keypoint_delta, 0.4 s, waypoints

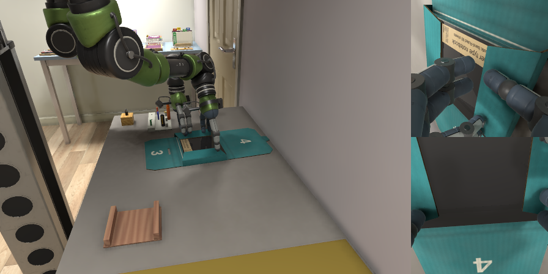R 15 417 782, 8 100 5, -27 -3 96, 110, tips 0 -63 146, 12 64 146, -12 64 146. L -76 413 824, 23 71 -67, -22 71 67, 8, tips 0 13 145, 12 -13 147, -12 -13 147. Base. Camera 453, -1 47 88, 100 1 0

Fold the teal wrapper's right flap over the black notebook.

R502512497498499503499500494t500500500i500500500m500500500 L500504496491524524507475477t500534506i500500500m500500500 B500500500
